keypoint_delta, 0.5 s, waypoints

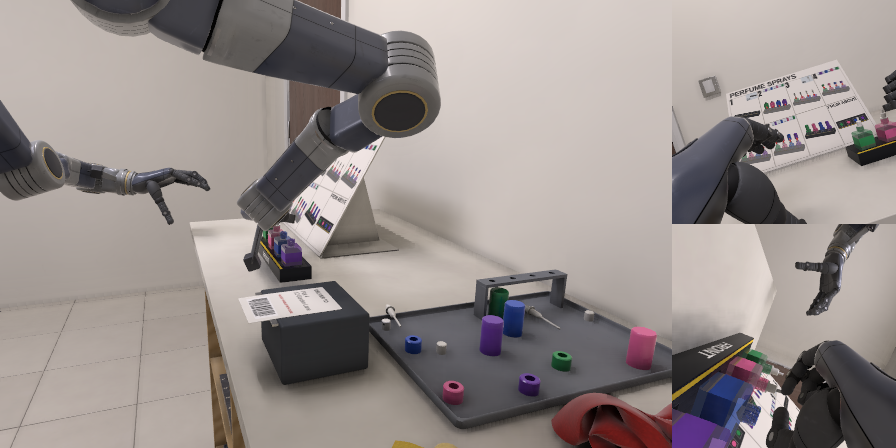R -114 215 944, 47 32 82, -85 -7 52, 7, tips 17 30 106, 19 59 108, 7 44 68, -10 41 60, -21 40 54. L -364 221 1111, 73 66 -16, -67 66 -33, 96, tips 15 12 123, 21 -106 124, 4 -106 125, -13 -107 122, -28 -104 102. Base. Camera 1149, 0 24 97, 100 -1 0

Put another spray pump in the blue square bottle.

R568451436461575478450575476t500499500i499507500m500499507r500500505l501499505 L501499499499501500499501500 B500500500
